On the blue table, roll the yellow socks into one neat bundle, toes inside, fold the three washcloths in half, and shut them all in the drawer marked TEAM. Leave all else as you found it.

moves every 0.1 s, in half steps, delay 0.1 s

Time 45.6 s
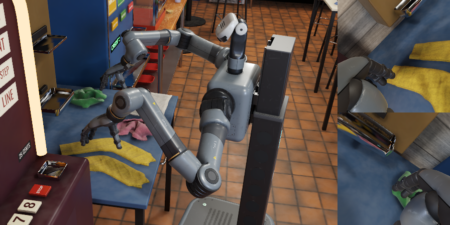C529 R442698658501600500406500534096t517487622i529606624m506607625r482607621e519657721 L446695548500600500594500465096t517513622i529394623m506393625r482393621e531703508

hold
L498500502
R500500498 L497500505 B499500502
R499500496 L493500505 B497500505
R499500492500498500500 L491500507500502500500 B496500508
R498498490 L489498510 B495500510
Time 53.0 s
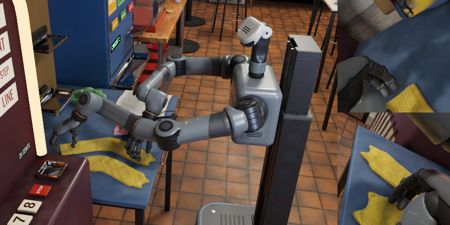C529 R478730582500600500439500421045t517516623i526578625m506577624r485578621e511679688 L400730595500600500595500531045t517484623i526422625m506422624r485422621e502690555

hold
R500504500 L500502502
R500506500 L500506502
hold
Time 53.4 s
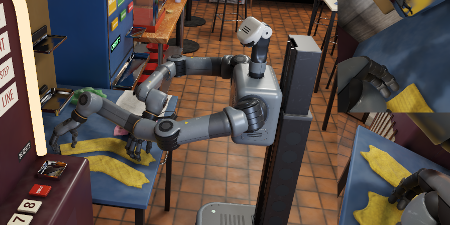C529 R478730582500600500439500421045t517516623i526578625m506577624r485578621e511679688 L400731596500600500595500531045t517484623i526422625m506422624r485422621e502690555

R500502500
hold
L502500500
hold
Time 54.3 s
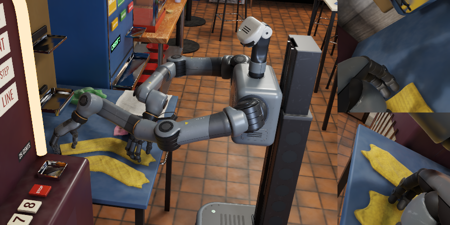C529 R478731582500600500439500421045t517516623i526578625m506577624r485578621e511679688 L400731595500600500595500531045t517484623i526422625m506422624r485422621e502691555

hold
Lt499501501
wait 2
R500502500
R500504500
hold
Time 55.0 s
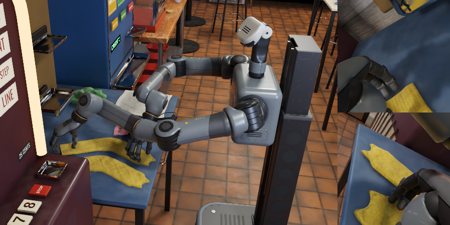C529 R478731582500600500439500421045t517516623i526578625m506577624r485578621e511679688 L400731596500600500595500531045t517484624i526422625m506422624r485422621e502691555

hold
hold
R500502500 Lt500501499
R500504500
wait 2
Rt500503500i500497500m500498500r500497500 L502502500t500498500i500503500m500502500r500503500
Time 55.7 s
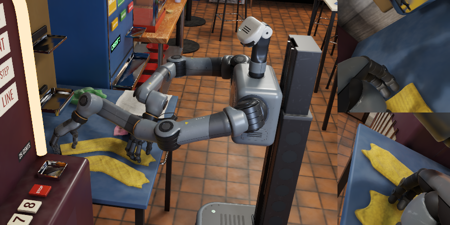C529 R478732581499600500439500421045t517516623i526578625m506577624r485578621e511680688 L400731596500600500595500531045t517484623i526422625m506422624r485422621e502691555

R500502500t500505500i500495500m500495500r500495500 L504500501t500496500i500505500m500505500r500505500
Rr500495500 L504500501t500496500r500505500
Rt500504500i500495500m500495500r500494500 L504502501t500496500i500505500m500505500r500505500
Rt500504500i500495500m500495500r500495500 L506502501i500505500m500505500r500505500
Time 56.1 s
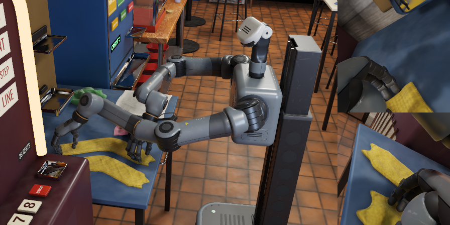C529 R478732581500600500439500421036t517520623i526573625m506573624r485572621e511680688 L401731596500600500595500531036t517480623i526427625m506427624r485427621e502691554

Rr500494500 L506502501t500497500m500505500r500505500
Rt500504500i500495500m500495500r500494500 L504502501t500497500i500505500m500505500r500505500
Rt500504500i500495500m500496500r501494500 L505502503i500505500m500505500r500505500
Rt500504500i500495500m500496500r501494500 L507502503t500497501m500505500r500505500
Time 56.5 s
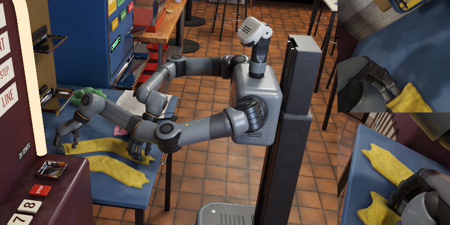C529 R478732581500600500439500421027t517523623i525567625m506567624r486565621e511680688 L403731596500600500595500531026t517476623i525433625m506433624r486433621e502692553

Rt500504500i500495500m500495500r501494500 L506502501i500505500m500505500r500505500
Rt500504500i500495500r501494500 L504502501t500497500i500505500m500505500r500505500
Rt500504500i500495500m500495500r501494500 L504502501t500496500i500505500m500505500r500505500
Rt500505500i500495500m500495500r501494500 L507502503t500496500i500505500m500505500r500505500
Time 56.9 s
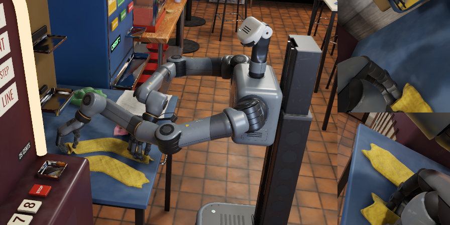C529 R478732581500600500439500421019t517527623i525562625m506563624r486559621e511680688 L404731597500600500595500531018t517473623i525438625m506439625r486438621e503692552

Rt500505500i500495500m500495500r501494500 Lt500497500i500505500m500505500r500506500
Rt500505500i500495500m500495500r501494499 L502502502t500496500i500505500m500505500r500506500
Rt500505500i500495500m500495500r501494499 Lt500496500i499505500m500505500r501506500
Rt500505500i499495500m500495500r500495500 L500502500i499506500m500505500r501506500
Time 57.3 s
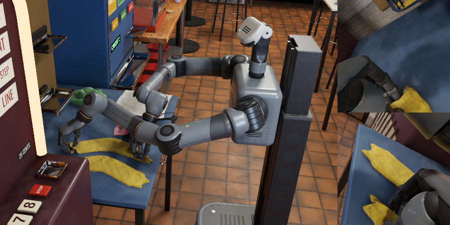C529 R478732581500600500439500421007t517532624i524556625m506556624r487551621e511680688 L405731597500600500595500531006t517468623i524444625m506445625r487446621e503693552

Rt500505500i499494500m500495500 Lt500496500i499506500m500505500r501506500
Rt500506500i499494499m500495500r500498500 Lt500495500i499507499m500505500
Rt500506500i499494499m500495500 Lt500495500m500505500
Rt500505499i500497499m500497499 Lt500494500
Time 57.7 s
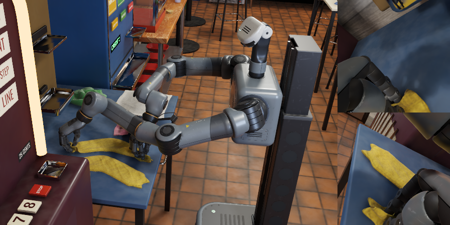C529 R478731581499600500439499421001t516534625i524552625m506552626r487548621e511679688 L405731597500600500595500531000t517466624i524450625m506450626r487452621e503693552

Rt502517494i499490496m500495497 Lt501491497i500505498m500504498
Rt504530488i499483493m500491495 Lt502477492i499513495m500508496
Rt505539482i498478490m500488494 Lt504466485i498519491m500511494
Lt505463482i498520489m500512493
hold
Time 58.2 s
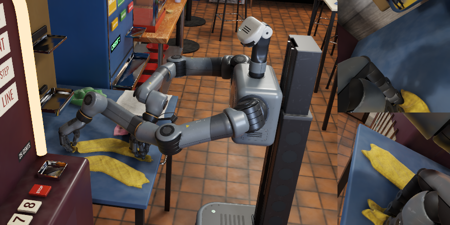C529 R478731581499600500439500421000t516535625i524550625m506552625r487548621e511679688 L405731597500600500595500531000t516465624i524451624m506451625r487452621e503693552

Li498521490
Lt505465483
R500502502
R500496500i498478489 L498496500
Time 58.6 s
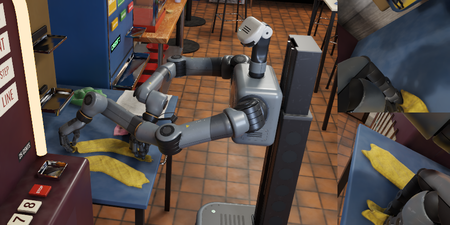C529 R478731581499600500439500421000t516535625i524550625m506552626r487548621e511679688 L405731597500600500595500531000t516464624i524451624m506451625r487452621e503693552

R498488500m500487493 L500486500
R500476498 L500476498
R499468496 L499468496
R501466494 L499464494
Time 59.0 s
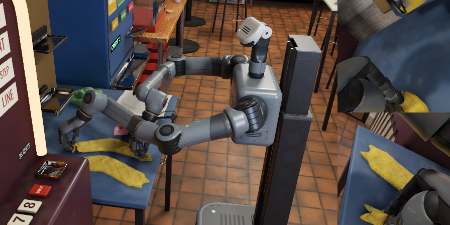C529 R478729581500600500439500421000t516535625i524551625m506552626r487548621e511678688 L404728597500600500595500531000t516464624i524451624m506451625r487452621e503692551

R501466492 L499466492
R498468486 L498468486e496480490
R497470482 L499470482500498500500
R498472476 L498472476
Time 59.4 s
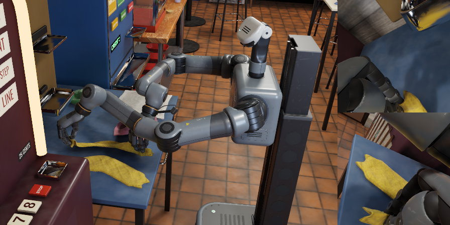C529 R478721579500600500439500421000t516535625i524551625m506552626r487548621e510674685 L404720594500600500595500531000t516464624i524451624m506451625r487452621e502687549

R497474470 L497474470
R497478468 L495478468e499482482
R497484468 L495482468e502474475
R496488474 L498486474
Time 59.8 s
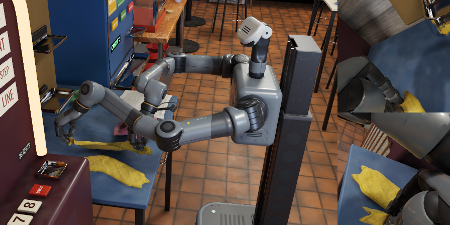C529 R477716574500600500439500421000t516535625i524551625m506552626r487548621e509672680 L403716589500600500595500532000t516464624i524451624m506451625r487452621e502685547

R497492480 L499492480
R498496490 L498496490
L499500496
hold
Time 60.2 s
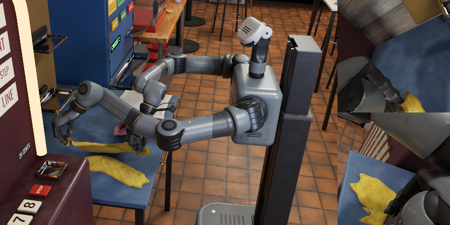C529 R476714569500600500439500421000t516535625i524551625m506552626r487548621e509671675 L403714584500600500595500532000t516464624i524451624m506451625r487452621e503683543

hold
hold
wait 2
R500492498 L500492498
R499484494 L499482494e499480494
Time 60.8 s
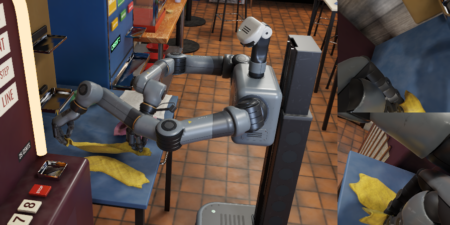C529 R476714569500600500439500421000t516535625i524551625m506552626r487548621e509671675 L403713584500600500595500532000t516464624i524451624m506451625r487452621e503683543

R500476488 L498474488e500472490
R499474484 L497472484e500474490
R499478482 L497478482e504482489
R497488480 L497486480e500484490
